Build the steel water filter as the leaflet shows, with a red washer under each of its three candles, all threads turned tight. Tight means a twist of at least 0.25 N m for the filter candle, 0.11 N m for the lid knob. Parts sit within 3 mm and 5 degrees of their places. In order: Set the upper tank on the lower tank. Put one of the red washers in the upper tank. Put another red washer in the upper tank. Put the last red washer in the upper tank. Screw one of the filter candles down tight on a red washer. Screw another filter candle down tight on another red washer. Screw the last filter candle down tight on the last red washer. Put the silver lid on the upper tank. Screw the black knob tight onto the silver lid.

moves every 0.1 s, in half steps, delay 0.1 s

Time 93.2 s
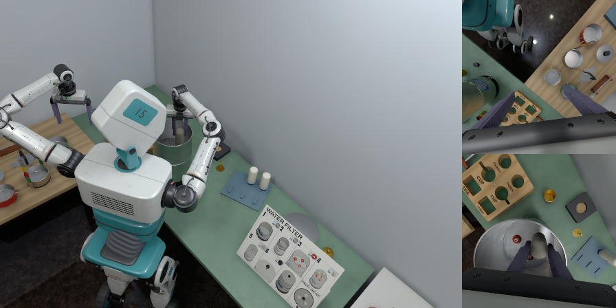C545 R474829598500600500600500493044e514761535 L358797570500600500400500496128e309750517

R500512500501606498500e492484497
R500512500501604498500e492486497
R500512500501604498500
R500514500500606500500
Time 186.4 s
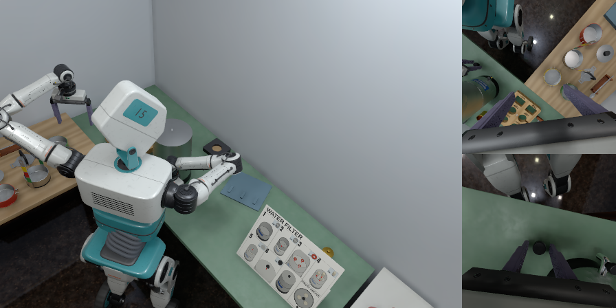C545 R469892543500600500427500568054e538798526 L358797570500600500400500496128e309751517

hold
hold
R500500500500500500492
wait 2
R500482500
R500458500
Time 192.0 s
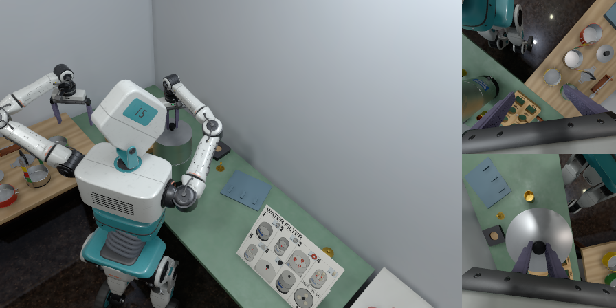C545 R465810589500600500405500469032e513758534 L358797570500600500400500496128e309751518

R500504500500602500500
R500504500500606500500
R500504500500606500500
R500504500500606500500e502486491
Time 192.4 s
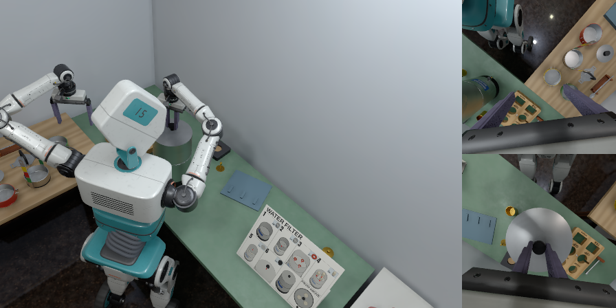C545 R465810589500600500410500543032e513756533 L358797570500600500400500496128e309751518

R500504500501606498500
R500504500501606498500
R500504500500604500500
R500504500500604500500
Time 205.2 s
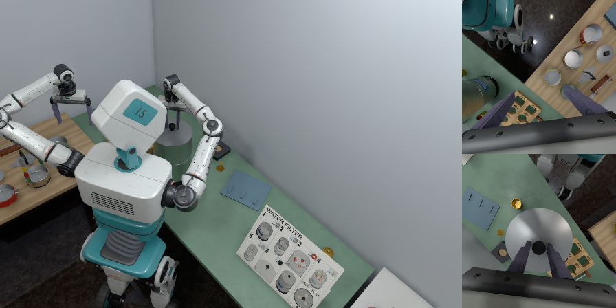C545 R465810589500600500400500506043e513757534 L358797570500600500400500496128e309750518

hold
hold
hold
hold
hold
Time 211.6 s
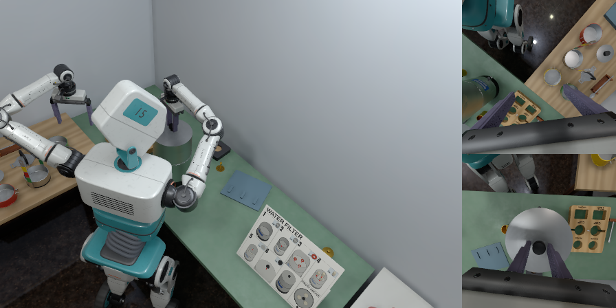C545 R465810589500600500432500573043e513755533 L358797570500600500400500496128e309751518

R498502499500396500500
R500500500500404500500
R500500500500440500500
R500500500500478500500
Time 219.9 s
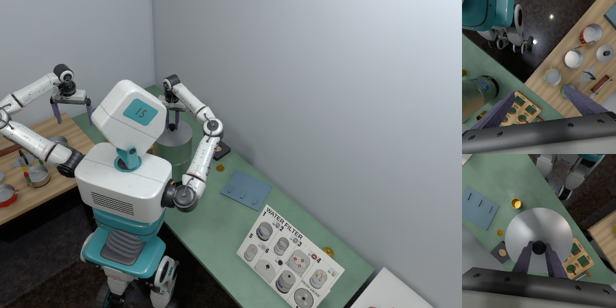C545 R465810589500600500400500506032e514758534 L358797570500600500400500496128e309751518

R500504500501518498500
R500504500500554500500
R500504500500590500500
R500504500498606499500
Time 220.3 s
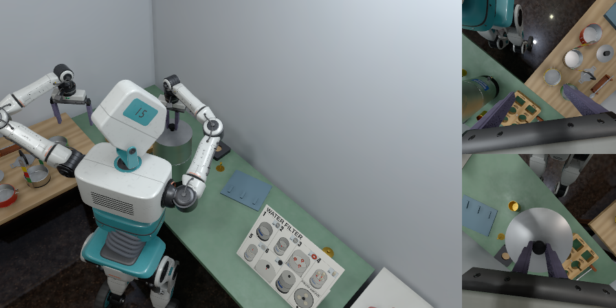C545 R465810589500600500403500525032e514757534 L358797570500600500400500496128e309751518

R500504500500610500500
R500504500500612500500
R500504500500612500500
R500504500500610500500e495482493
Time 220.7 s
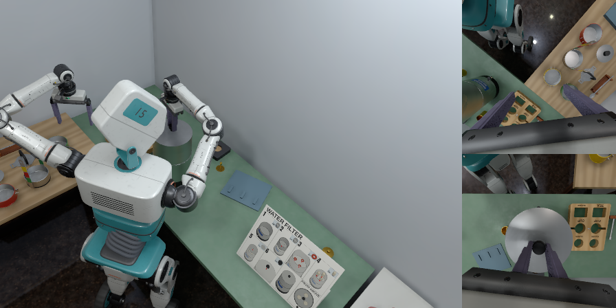C545 R465810589500600500452500588032e513755533 L358797570500600500400500496128e309751518

R500504500500610500500
R499506502500612500500
R499506502500612500500
R499506502500610500500
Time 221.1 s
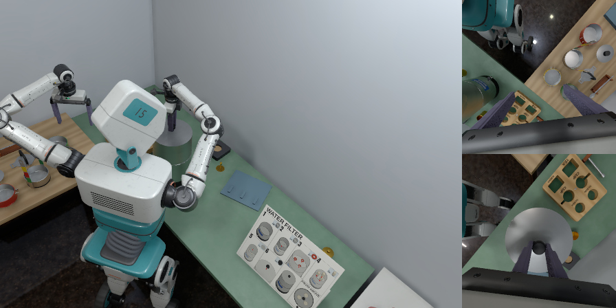C545 R465810589500600500532500595032e512752531 L358797570500600500400500496128e309751518

R499506502500610500500
R499508502501610498500e493480489
R500508500501610498500
R500508500500612500500
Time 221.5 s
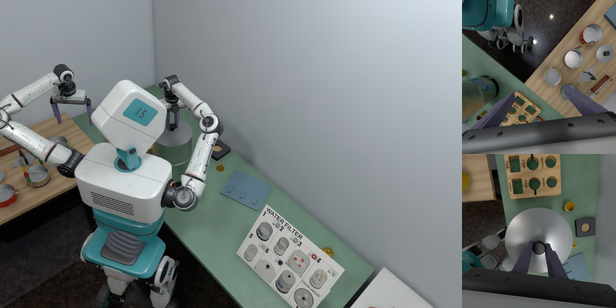C545 R465810589500600500592500540032e511748530 L358797570500600500400500496128e309750518

R500510500500612500500
R499510502501610498500
R502510501500610500500
R502512501500610500500e485480490
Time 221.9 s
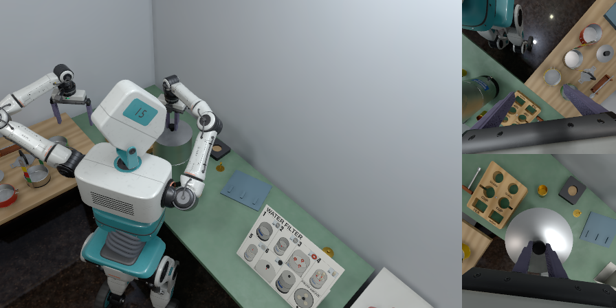C545 R465811589500600500591500459032e509745528 L358797570500600500400500496128e309750518

R502512501500604500500
R502512501500576500500
R502512501500546500500
R502512501500532500500
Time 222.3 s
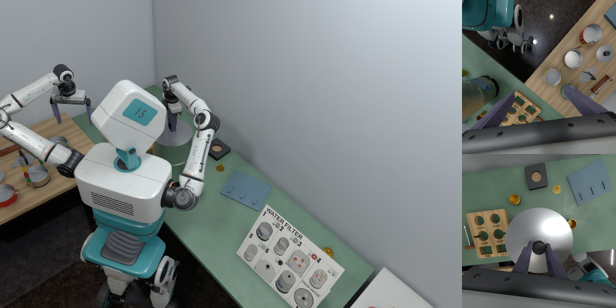C545 R465811589500600500542500409032e506741526 L358797570500600500400500496128e309751518

R502512501500528500500
R500512500500528500500
R500512500498528499500
R500510500498522499500
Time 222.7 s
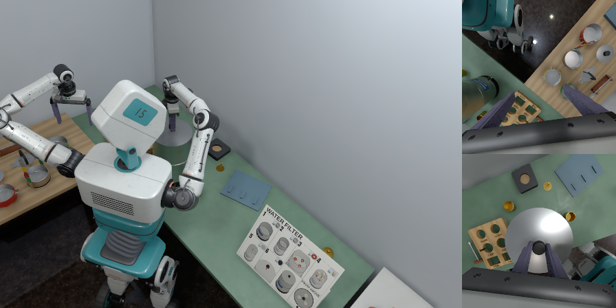C545 R465811589500600501523501403033e505740526 L358797570500600500400500496128e309751518

R500510500498514499500
R500510500500510500500
R500510500499510502500
R500510500499512502500
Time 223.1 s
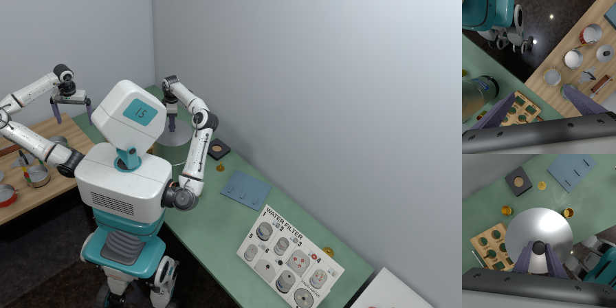C545 R465811589501600501512500401032e504739526 L358797570500600500400500496128e309751518

R500510500498512499500
R501508498498518499500
R501508498500522500500
R502508501500516500500
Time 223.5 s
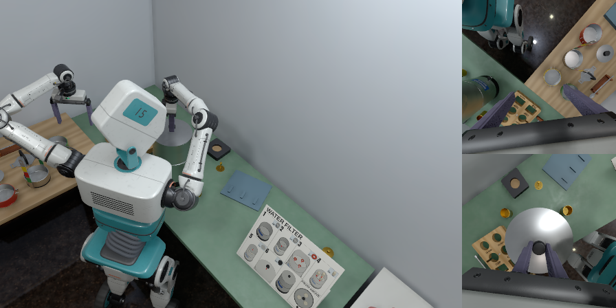C545 R465811589501600500502500400032e504739526 L358797570500600500400500496128e309751518

R502508501
R500508500
hold
R500500500500500500500
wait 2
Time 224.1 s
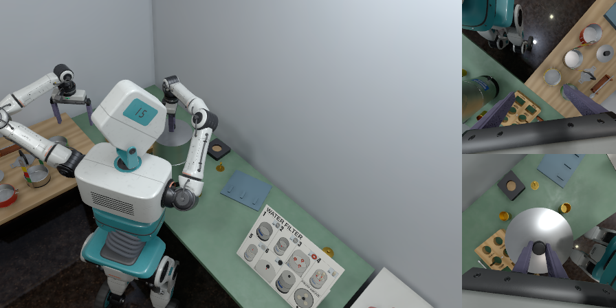C545 R465811589501600500496500400032e504739525 L358797570500600500400500496128e309751518

hold
R502500501500500500523
hold
hold
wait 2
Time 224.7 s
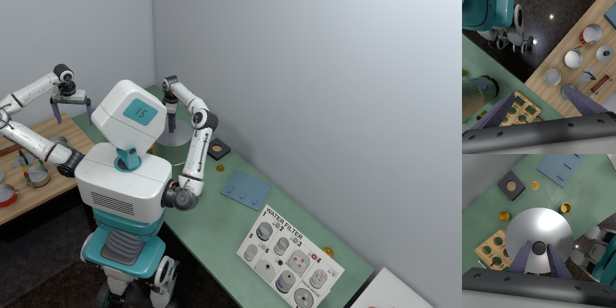C545 R465811590501600500496500400053e504739525 L358797570500600500400500496128e309750518

hold
hold
R498488499500502500500
R498472499
R500458497
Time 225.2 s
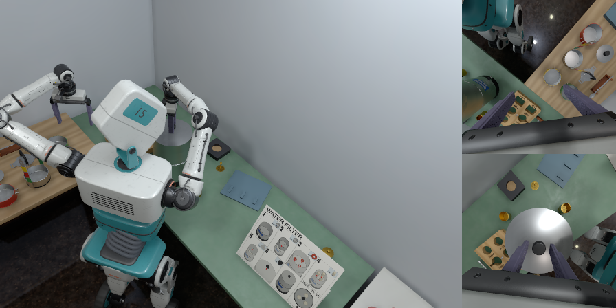C545 R465810590500600500495500400055e504738525 L358797570500600500400500496128e309751518

R501454493
R504456472498494499500
R508464445500490500527
R514474414499484502500
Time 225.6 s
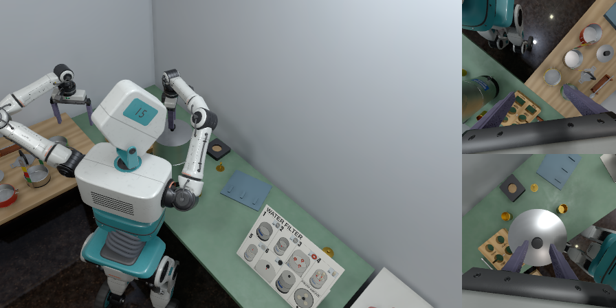C545 R466801587501600500497500400055e504735522 L358797570500600500400500496128e309751518

R518484390499480502540
R520498381500478500540
R520510378498478499540
R520524381497478500527e561486429
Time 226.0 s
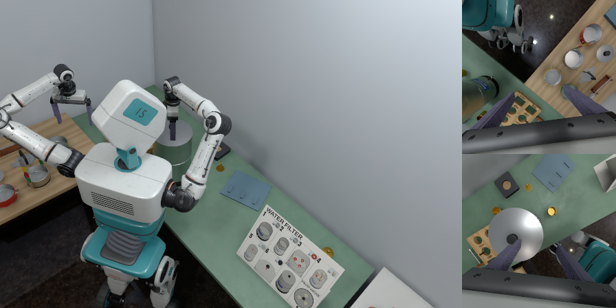C545 R469797565500600501511501401101e518727507 L358797570500600500400500496128e309751518

R518536387497480500500
R516548406497484500500
R512556430497486500500
R505552458
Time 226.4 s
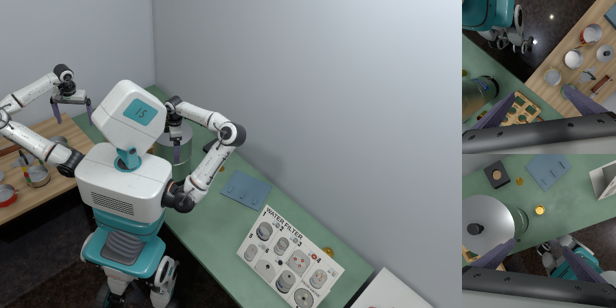C545 R473805541500600501525501403128e530725493 L358797570500600500400500496128e309751518

R502542481497496500500
R499524494
R501510498
R500502500
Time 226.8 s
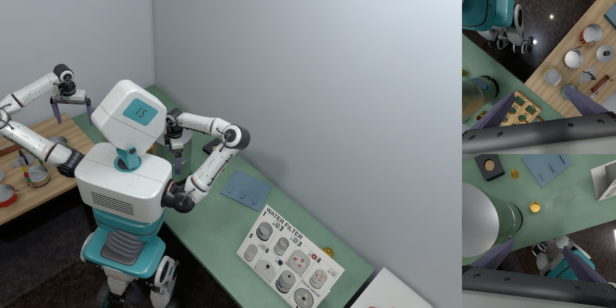C545 R474813535500600500529500404128e533727493 L358797570500600500400500496128e309751518

hold
R499498502
R499488507
R498474516500498500500
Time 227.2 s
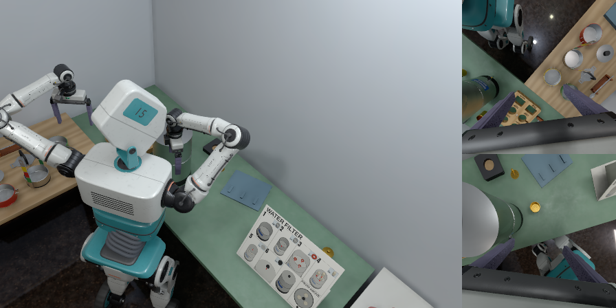C545 R474813536500600500529500404128e533727493 L358797570500600500400500496128e309750518

R493464538500490500500
R489458563500480500472
R487458584500470500500
R485460597500466500460
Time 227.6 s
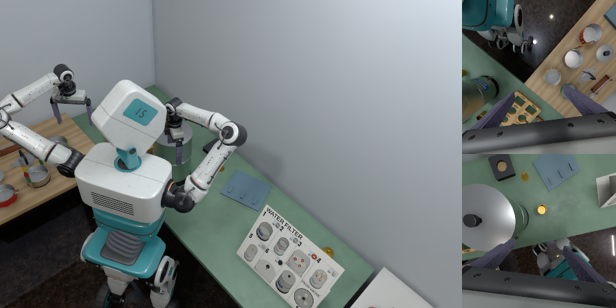C545 R472805546500600499539499408127e530727497 L358797570500600500400500496128e309750518

R484466604500464500460
R481472608503462500460
R483480606503464500477
R485486603503466500500
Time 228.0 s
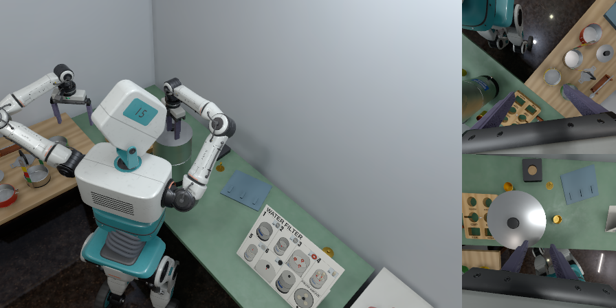C545 R468798569500600499563499423055e521732512 L358797570500600500400500496128e309750518

R487496591503472500500
R489504575503478500500
R492512552503488500500
R494518531502496501500
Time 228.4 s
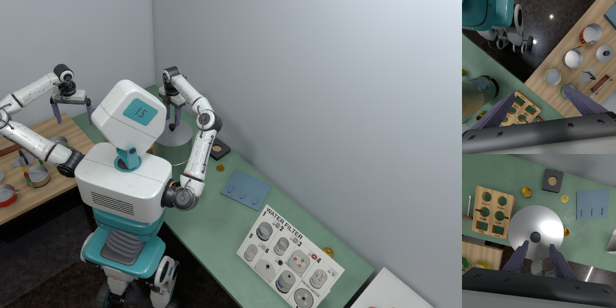C545 R466797587500600499577499436055e508739525 L358797570500600500400500496128e309750518

R499514514
R501506506503500500500
hold
hold
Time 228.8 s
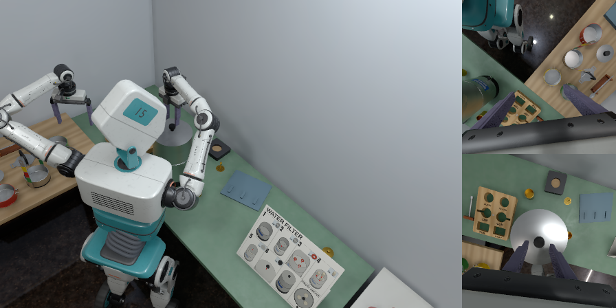C545 R465800589500600500578500437055e506742527 L358797570500600500400500496128e309750518

R500514500
R502528501e504502501
R502538501
R500538500
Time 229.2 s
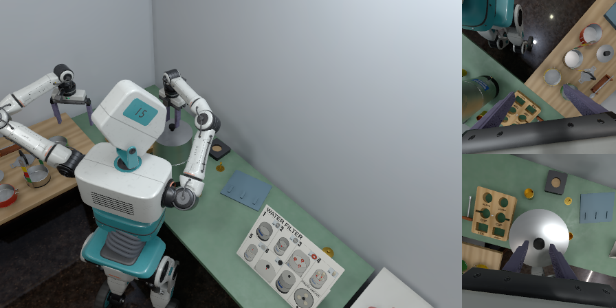C545 R465804590500600500578500437055e507742527 L358797570500600500400500496128e309751518

R500534500
R500524500
R500512500
hold
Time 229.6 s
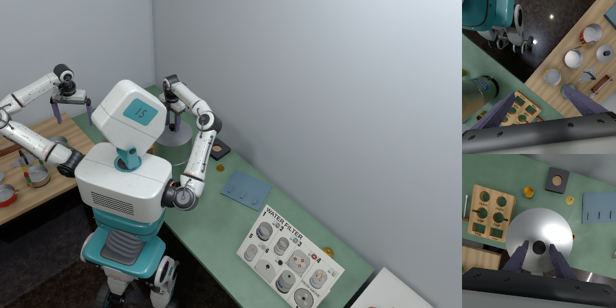C545 R465810590500600500578500437055e508744528 L358797570500600500400500496128e309751518

hold
R500500500500500500471
hold
hold
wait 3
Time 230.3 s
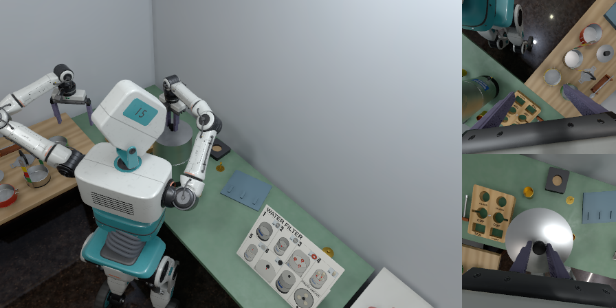C545 R465810590500600500578500437033e509744528 L358797570500600500400500496128e309751518

hold
hold
R500500500500500500492
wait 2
R500502500500512500500
R500506500500526500500
R500510500500532500500
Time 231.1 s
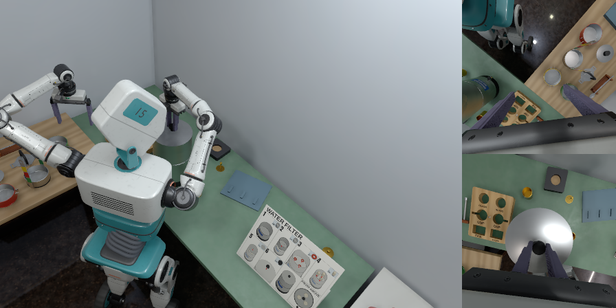C545 R465811590500600500574500432032e509744528 L358797570500600500400500496128e309750518

R500512500500532500500
R500512500497526500500
R501512498497518500500
R503510500498514499500
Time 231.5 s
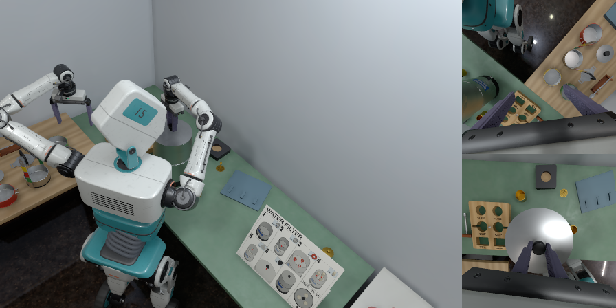C545 R465811590499600500560501420032e508743528 L358797570500600500400500496128e309751518

R502510501498514499500
R502510501498512499500
R500510500500512500500
R500510500500514500500
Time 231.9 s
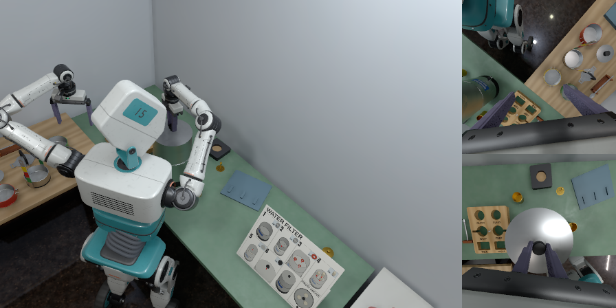C545 R465811590500600500553500415032e508743528 L358797570500600500400500496128e309751518

R500510500500514500500
R500510500498512499500
R502510501498512499500
R502510501498512499500
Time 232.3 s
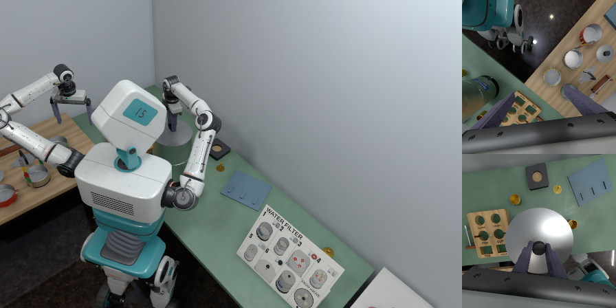C545 R465811590500600501546501411032e508742527 L358797570500600500400500496128e309751518

R503510500498514499500
R501510498500522500500
R500510500500530500500
R500508500499534502500
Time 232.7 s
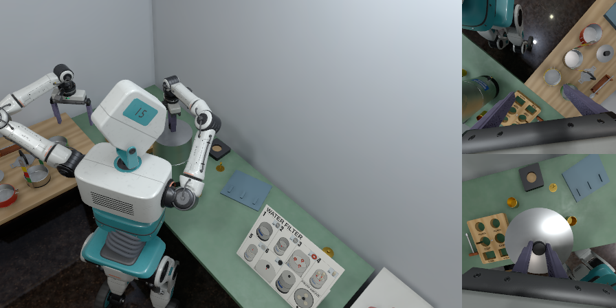C545 R465811590500600501535501406033e507742527 L358797570500600500400500496128e309751518

R500508500497532500500
R502508501498522499500
hold
hold
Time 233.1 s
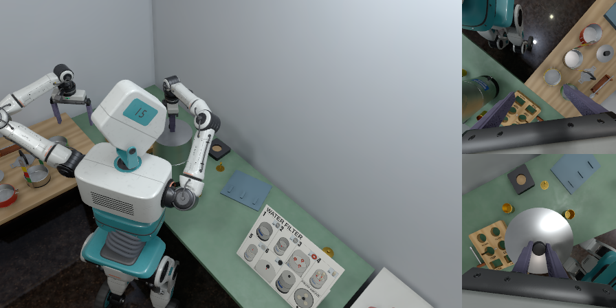C545 R465811590500600500518500402032e507741527 L358797570500600500400500496128e309751518

R500506500
R500500500500500500500
hold
hold
hold
R502500501500500500523
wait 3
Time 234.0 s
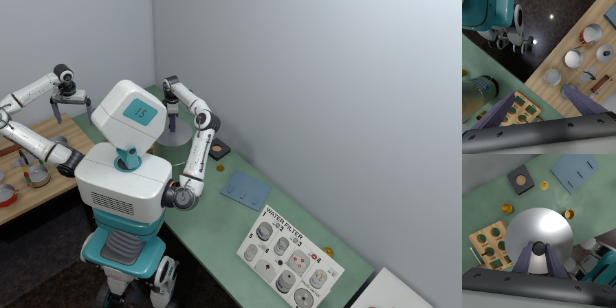C545 R465811590500600500518500402032e506741527 L358797570500600500400500496128e309750518

hold
hold
hold
hold
R498484499
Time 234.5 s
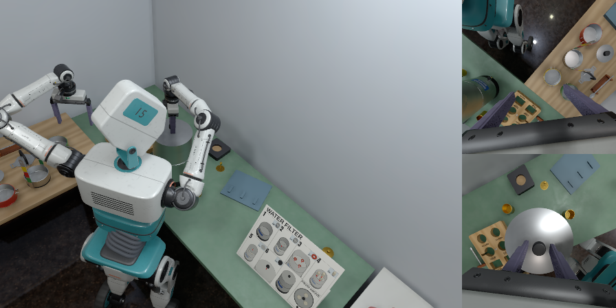C545 R466811590500600500518500402055e507741527 L358797570500600500400500496128e309750518

R498466499
R500456497
R500454490
R506458467500494500500
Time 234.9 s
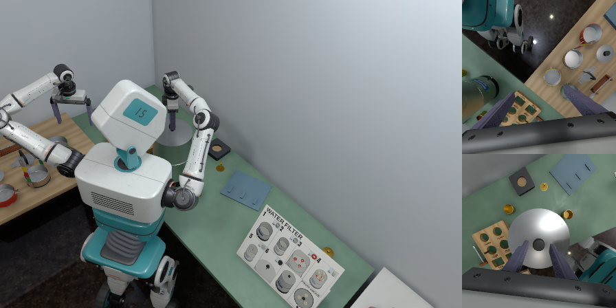C545 R465804589500600500518500402055e505740526 L358797570500600500400500496128e309750518

R511464440500488500527
R516476408500482500500
R518488387500478500540
R518500380497476500540
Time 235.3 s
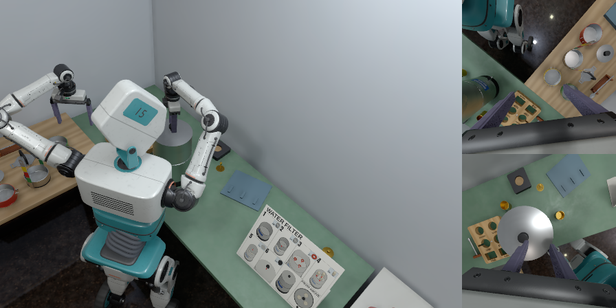C545 R468797574500600501528501404055e513733517 L358797570500600500400500496128e309751518

R520512378497476500540
R517528381497476500540e562492434
R517540388497478500537
R514550411497482500500
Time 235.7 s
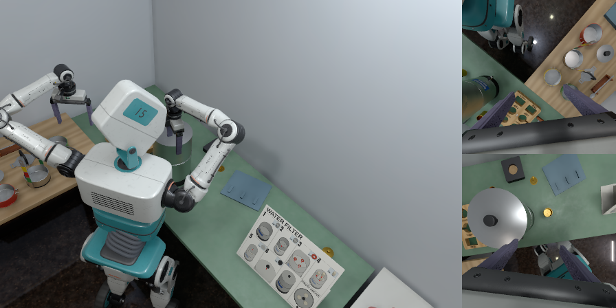C545 R472801548500600501545501411120e529729501 L358797570500600500400500496128e309751518

R509556436497486500500
R506550464
R502538484
R501522496
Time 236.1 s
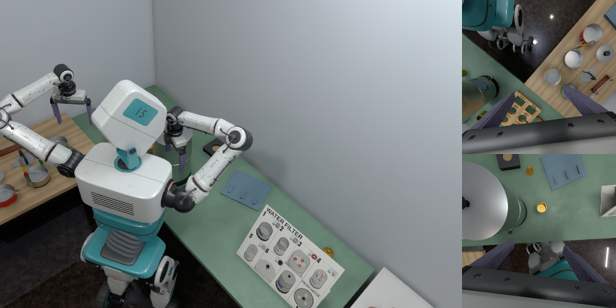C545 R474812536500600500552500414128e536731496 L358797570500600500400500496128e309751518

R500508500
hold
R500500500500498500500
R500500500
R500500500500500500500
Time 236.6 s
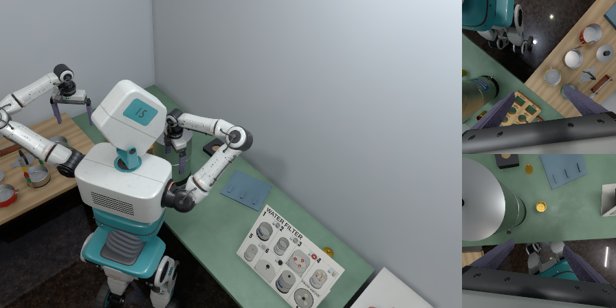C545 R474814536500600500552500415128e537732497 L358797570500600500400500496128e309751518

hold
hold
hold
hold
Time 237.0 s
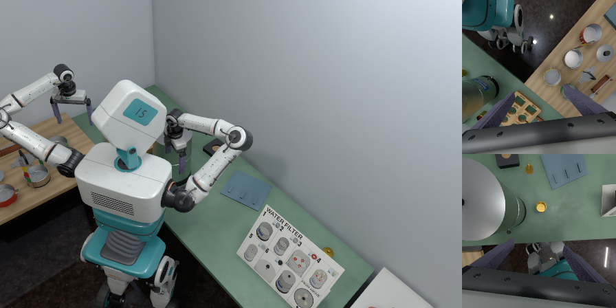C545 R474814536500600500552500415128e537732497 L358797570500600500400500496128e309751518

hold
hold
hold
hold
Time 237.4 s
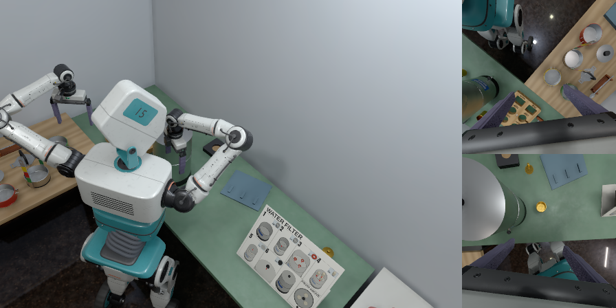C545 R474814536500600500552500415128e537732497 L358797570500600500400500496128e309751518

done
